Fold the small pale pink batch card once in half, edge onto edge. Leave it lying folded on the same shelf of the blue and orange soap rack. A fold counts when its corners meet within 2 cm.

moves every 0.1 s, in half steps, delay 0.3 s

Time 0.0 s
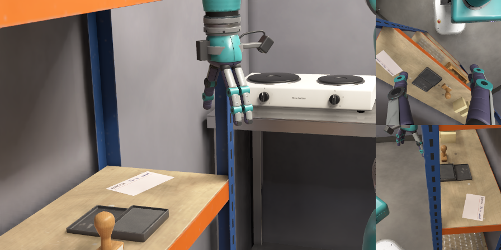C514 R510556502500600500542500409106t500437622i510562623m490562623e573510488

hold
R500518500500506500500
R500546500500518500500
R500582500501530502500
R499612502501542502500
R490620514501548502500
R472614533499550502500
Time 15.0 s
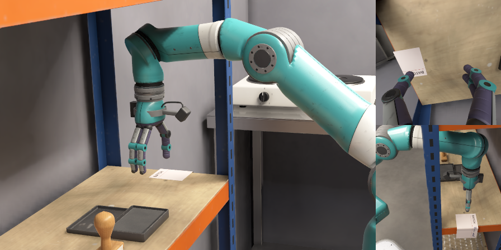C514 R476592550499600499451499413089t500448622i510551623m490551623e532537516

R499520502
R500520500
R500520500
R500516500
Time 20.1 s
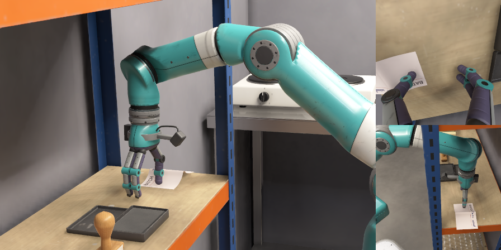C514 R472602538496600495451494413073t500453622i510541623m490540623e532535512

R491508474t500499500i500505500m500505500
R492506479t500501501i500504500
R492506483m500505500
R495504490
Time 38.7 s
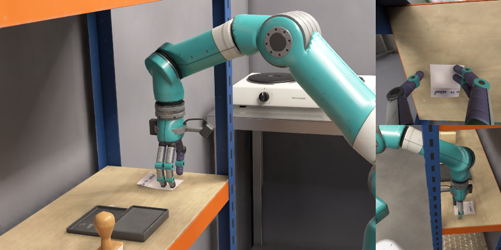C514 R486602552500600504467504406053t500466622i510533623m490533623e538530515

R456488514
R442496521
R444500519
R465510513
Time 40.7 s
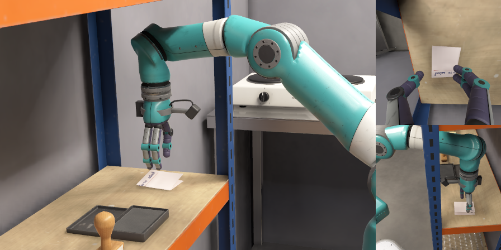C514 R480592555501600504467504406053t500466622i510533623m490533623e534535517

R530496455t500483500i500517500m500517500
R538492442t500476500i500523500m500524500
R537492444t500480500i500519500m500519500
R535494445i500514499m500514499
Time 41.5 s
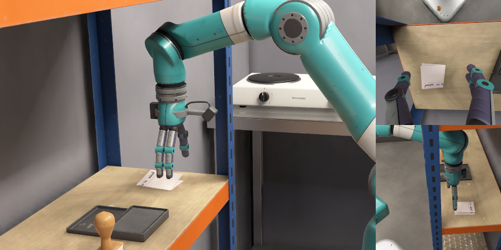C514 R489591540501600505467505406106t500439623i510561624m490561623e546521505

R534496447
R527498456
R523498465
R512500481
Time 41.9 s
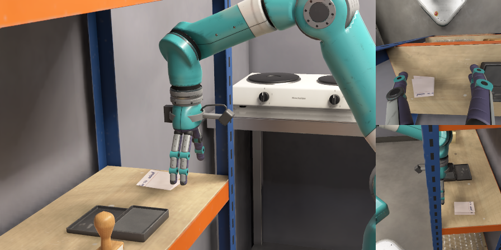C514 R496590529501600505467505406106t500436622i510563623m490563623e554516499

hold
R500500500
hold
hold
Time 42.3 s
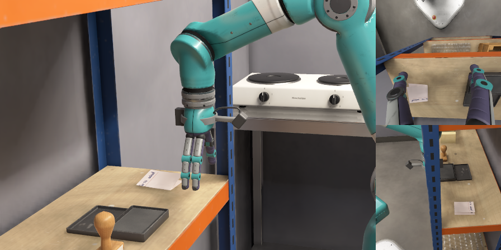C514 R500590523501600504467504406106t500436622i510563623m490563623e557514496

hold
hold
hold
hold
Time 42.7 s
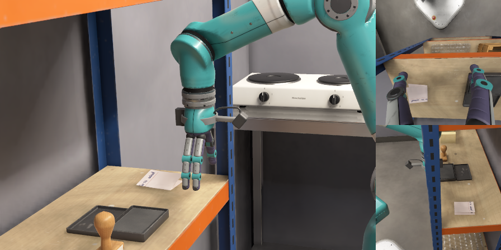C514 R500590523501600504467504406106t500436622i510563623m490563623e557514496

hold
hold
hold
hold
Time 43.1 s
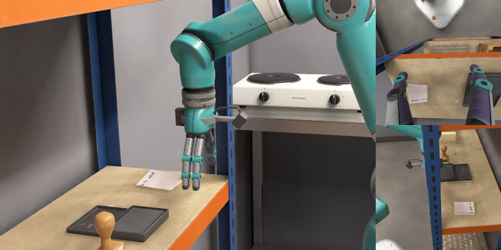C514 R500590523501600504467504406106t500436622i510563623m490563623e557514496

done
